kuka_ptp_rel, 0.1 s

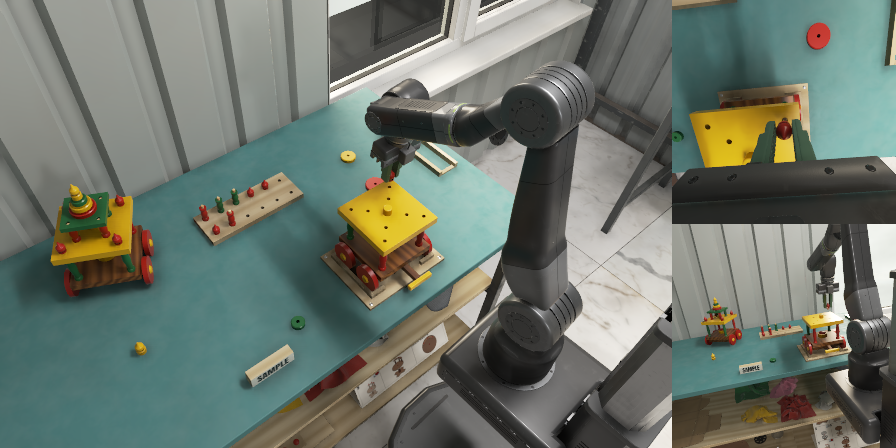R joints -2 23 91 -1 60 6, 516 -50 224, 10 0 -99, -6 -100 0, 19. Torso joints 446. Base. Camera -104 663 1131, 49 -43 -76, -66 -75 0

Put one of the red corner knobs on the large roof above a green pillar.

GRIP(9.4)
